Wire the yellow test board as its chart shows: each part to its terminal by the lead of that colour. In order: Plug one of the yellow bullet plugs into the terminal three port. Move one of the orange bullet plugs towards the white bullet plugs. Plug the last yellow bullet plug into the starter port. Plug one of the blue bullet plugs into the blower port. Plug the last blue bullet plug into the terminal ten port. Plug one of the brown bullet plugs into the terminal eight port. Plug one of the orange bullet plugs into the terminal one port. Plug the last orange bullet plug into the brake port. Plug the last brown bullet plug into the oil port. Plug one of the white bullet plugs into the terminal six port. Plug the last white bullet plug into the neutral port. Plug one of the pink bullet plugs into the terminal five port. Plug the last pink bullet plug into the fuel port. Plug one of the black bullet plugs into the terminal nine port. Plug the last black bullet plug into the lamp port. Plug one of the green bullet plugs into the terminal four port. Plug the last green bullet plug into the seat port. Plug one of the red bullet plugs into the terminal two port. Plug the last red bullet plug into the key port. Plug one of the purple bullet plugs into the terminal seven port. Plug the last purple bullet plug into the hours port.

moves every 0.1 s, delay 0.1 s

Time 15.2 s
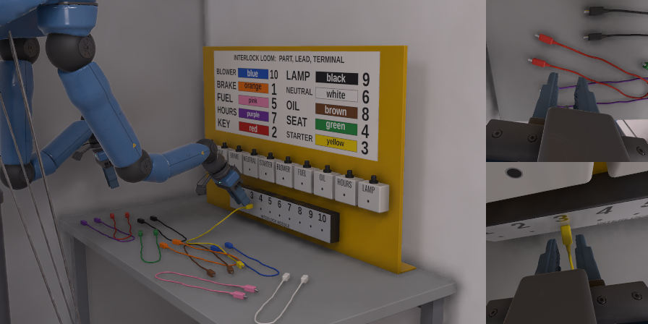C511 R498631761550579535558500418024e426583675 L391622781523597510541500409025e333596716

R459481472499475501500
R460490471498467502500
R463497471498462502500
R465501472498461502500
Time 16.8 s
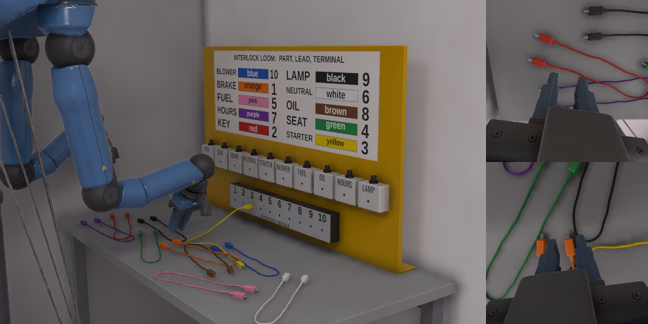C511 R448642717462587533565500576024e410596645 L390622781523597510541500409025e333596716

hold
hold
R502503497499500500500
R503507495
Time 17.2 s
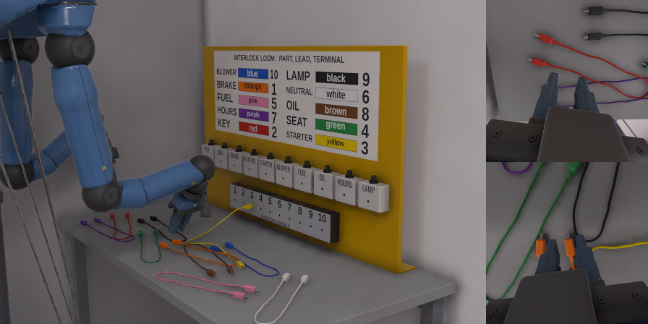C511 R448642717462587532565500576024e410596645 L390622781523597510541500409025e333596716

R503513495499500498500
R502518496498500497500
R501516498
R500510500
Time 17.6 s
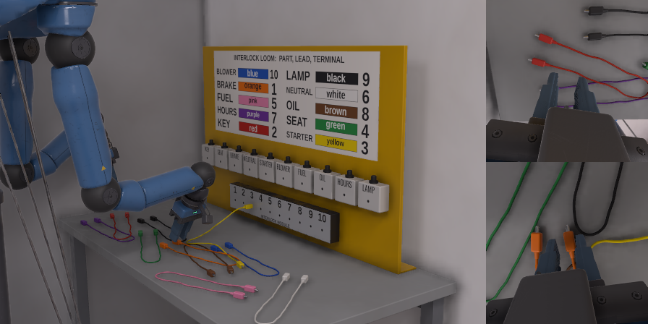C511 R449648715464588530565500576024e410596645 L390622781523597510541500409025e333596716

R500505500
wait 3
R500499500500500500476
hold
hold
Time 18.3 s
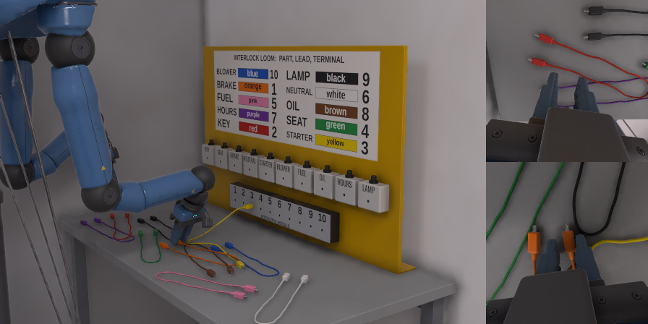C511 R449650715464588530565500576024e410596645 L390622781523597510541500409025e333596716

hold
hold
hold
R500496499
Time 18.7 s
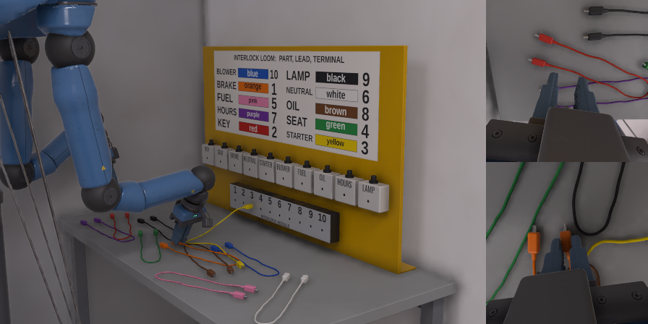C511 R449650715464588530565500576013e410596645 L390622781523597510541500409025e333596716

R501488499
R505476498500502500500
R511462496500507500500
R518457492500513500500
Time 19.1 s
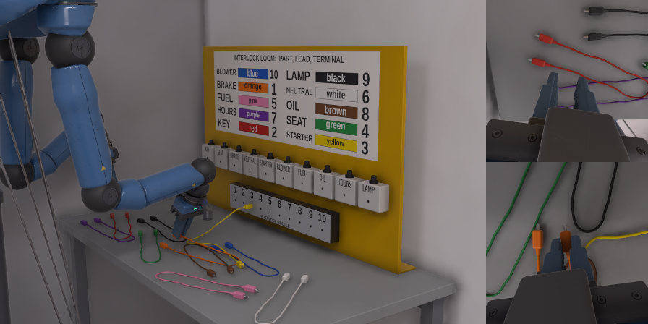C511 R451642714466588531567500574013e410596644 L390622781523597510541500409025e333596716

R527460487500519501500
R533465483500523501500
R537471480500525500500
R539477479500526500500
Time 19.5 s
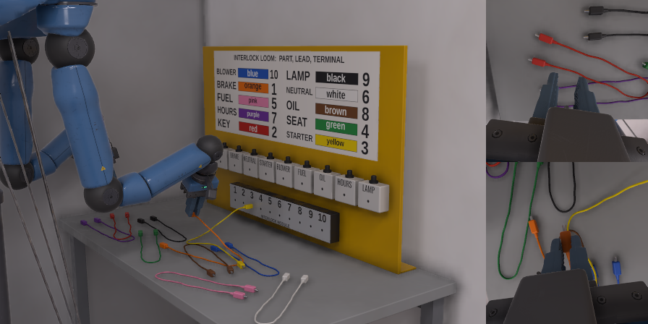C511 R463625708476588541586500550013e412595643 L390622781523597510541500409025e333596716

R538480479500527500500
R539483479500528500500
R539487478500529500500
R539491478500529500500
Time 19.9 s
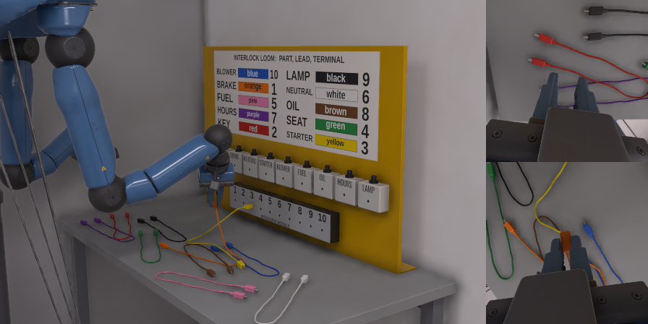C511 R481617699495588547599500510013e415595642 L390622781523597510541500409025e333596716

R539494478500529500500
R540497478500529499500
R540500478500530499500
R539503478500530500500
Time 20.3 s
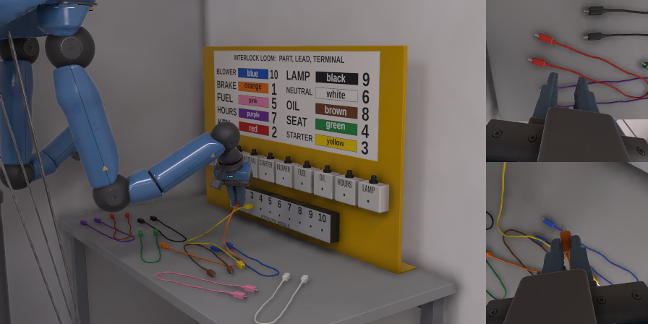C511 R498615689516588546594500466013e418595641 L390622781523597510541500409025e333596716

R539506477500529500500
R539508477500529499500
R539510477500529499500
R539512477499529499500
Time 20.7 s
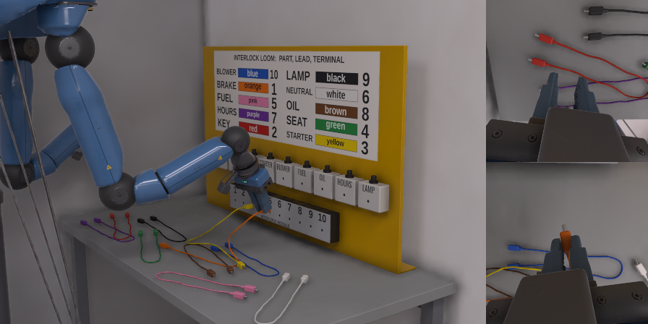C511 R516618679535587535570501428013e422594641 L390622781523597510541500409025e333596716

R539514477499529499500
R538518477500528500500
R538522477500527499500
R537527478499526499500
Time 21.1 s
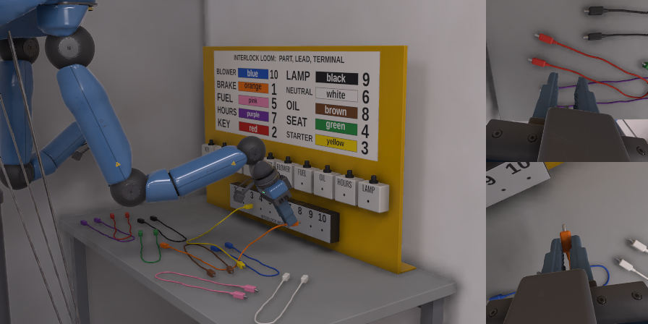C511 R533625668546587517532501405013e429592642 L390622781523597510541500409025e333596716

R535532480499524500500
R531537482500520500500
R525540485500516499500
R515536490499510499500
